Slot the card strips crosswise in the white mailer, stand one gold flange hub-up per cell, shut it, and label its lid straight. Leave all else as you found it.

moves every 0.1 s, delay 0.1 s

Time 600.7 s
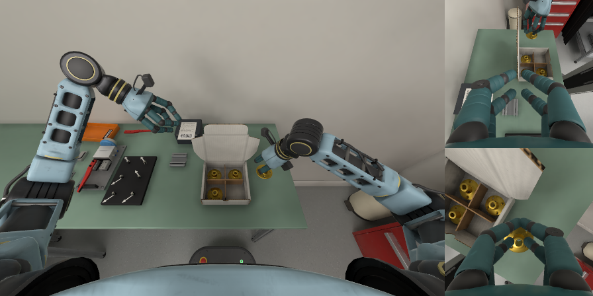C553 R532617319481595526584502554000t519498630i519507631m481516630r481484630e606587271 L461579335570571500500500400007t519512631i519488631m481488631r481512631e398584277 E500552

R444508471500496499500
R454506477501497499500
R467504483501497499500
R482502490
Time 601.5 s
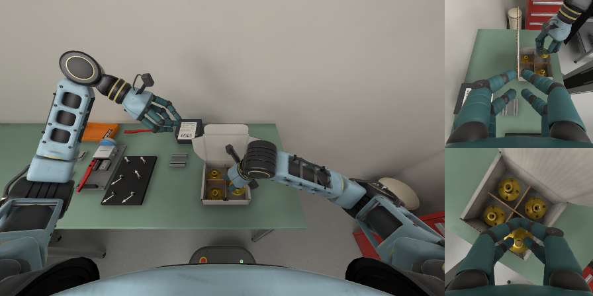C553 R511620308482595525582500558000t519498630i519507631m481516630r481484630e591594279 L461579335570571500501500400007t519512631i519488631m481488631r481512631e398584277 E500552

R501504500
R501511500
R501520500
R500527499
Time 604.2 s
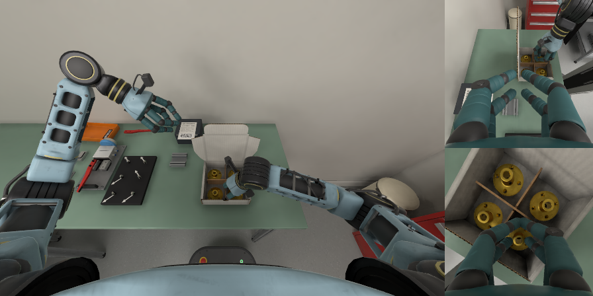C553 R510633307481595525581501558000t519498630i519507631m481518631r481481631e592597275 L461579335570571500501500400007t519512631i519488631m481488631r481512631e398584277 E500552

R501468499
R501464499
R501470498
R501478498
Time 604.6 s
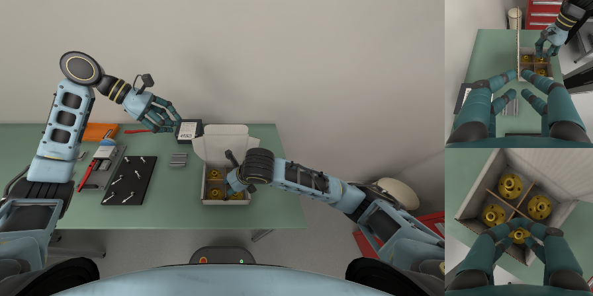C553 R510623307481595525581501558000t519498630i519507631m481518631r481481631e591595278 L461579335570571500501500400007t519512631i519488631m481488631r481512631e398584277 E500552

R501488499
hold
hold
hold
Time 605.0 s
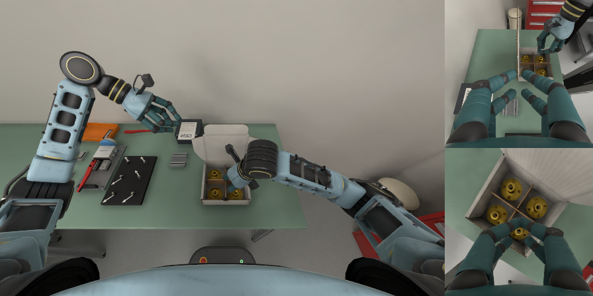C553 R510619307481595525581501558000t519498630i519507631m481518631r481481631e590594279 L461579335570571500501500400007t519512631i519488631m481488631r481512631e398584277 E500552

R503495505497495502500t500507496i500484491m500494500r500507501 L508507499
R506489511493489504500t500490501i500505500r500507500 L515514499
R513479519491479509500 L521519499
R520469523492471514500i500505501 L521519499501499500500
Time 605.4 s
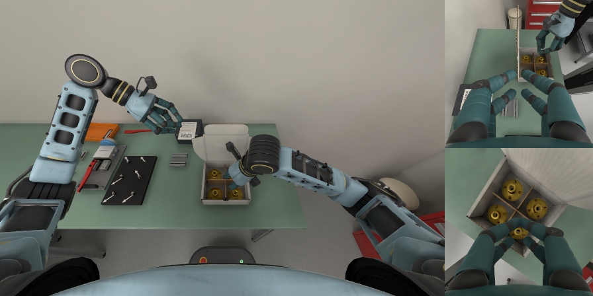C553 R511616309477596519576506564000t519493630i519508630m481513631r481486631e593592280 L464582335570571500501500400007t519512631i519488631m481488631r481512631e400586277 E500552

R529458520500465518500r500501500 L515513499
R536452515507464519500
R542450515513467516500 L503501498
R545453519515470513500
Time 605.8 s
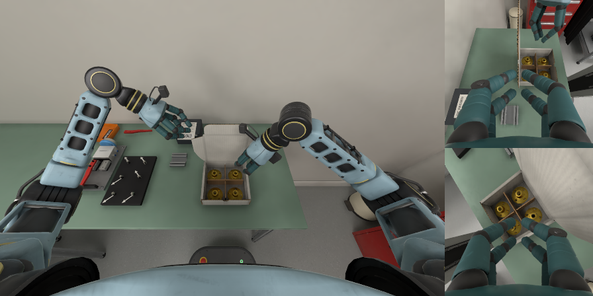C553 R522600317452588504537516591008t519488631i519512631m481512631r481488631e605585274 L469586335570571501501500400007t519512631i519488631m481488631r481512631e400588276 E500552

R541461533515473514500
R534470544513476517500
R524480545510481517500
R515489536508486515500
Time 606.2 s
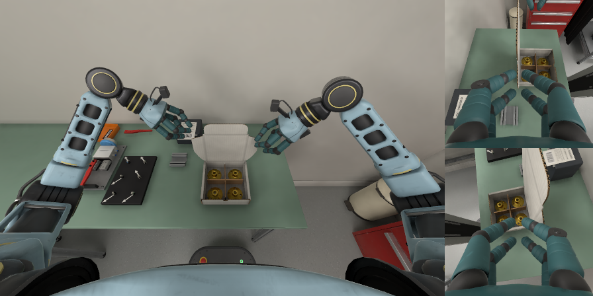C553 R534588328437578501509506599008t519488631i519512631m481512631r481488631e608581273 L469586335570571501501500400007t519512631i519488631m481488631r481512631e400588277 E500552

R506495521505492509500
R502498508
hold
R500500499501500500500
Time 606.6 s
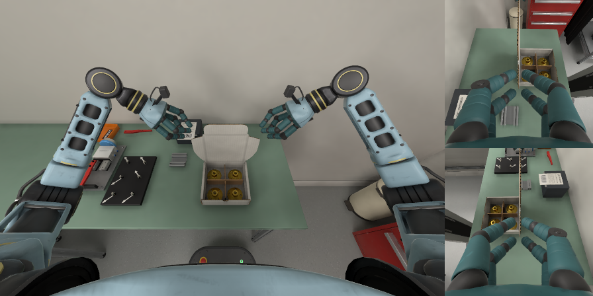C553 R536586335429571498499501600008t519488631i519512631m481512631r481488631e606582275 L469586335570571501501500400007t519512631i519488631m481488631r481512631e400588276 E500552

hold
R500500499
hold
hold
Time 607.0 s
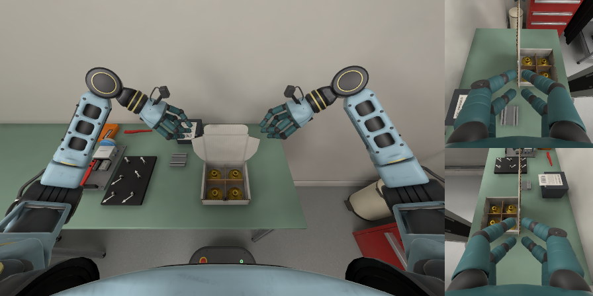C553 R536586335429571499499500600008t519488631i519512631m481512631r481488631e606582275 L469586335570571501501500400007t519512631i519488631m481488631r481512631e401588276 E500552

L499499499
L498500499
hold
hold
hold
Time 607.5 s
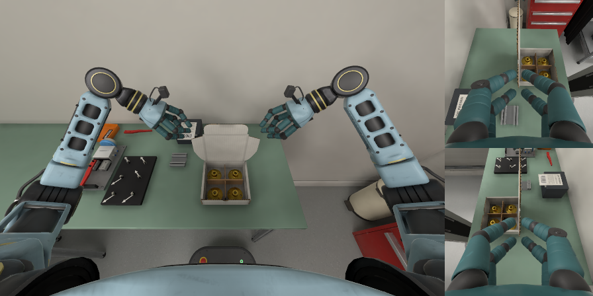C553 R536586335429571499499500600008t519488631i519512631m481512631r481488631e606582275 L469587335570571501501500400007t519512631i519488631m481488631r481512631e400588276 E500552

hold
R500500500 L500499500 B499500500
R499500502 L500499502 B497500500
R499499504 L499499504 B495499500
R499499506 L499499505 B493499500
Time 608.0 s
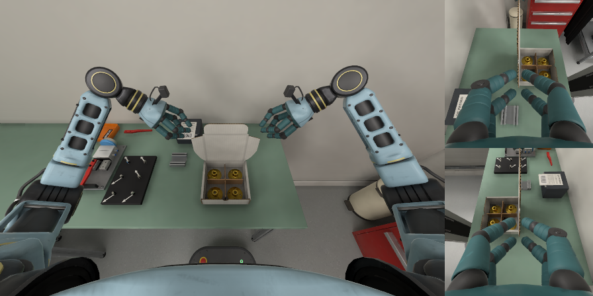C553 R536586336429571499499501600008t519488631i519512631m481512631r481488631e605582275 L468587336570571501501500400007t519512631i519488631m481488631r481512631e401588277 E500552

R499499508 L499499508 B492499500
R499499510 L499499510 B490498501
R498499512 L498500513 B489498501
R499499513 L498499514500500500500 B487498500
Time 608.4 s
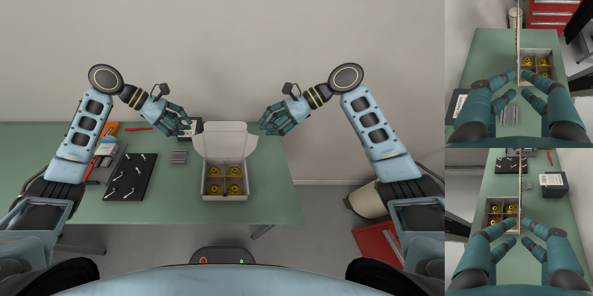C553 R536586340429571499499501600008t519488631i519512631m481512631r481488631e603582278 L468586340570571501501500400007t519512631i519488631m481488631r481512631e402587279 E500552

R498499514 L498499515 B486498500
R498500516500501500500 L498499516 B485498501
R498499517 L498499517 B485498501
R497500518 L497500518 B485497501
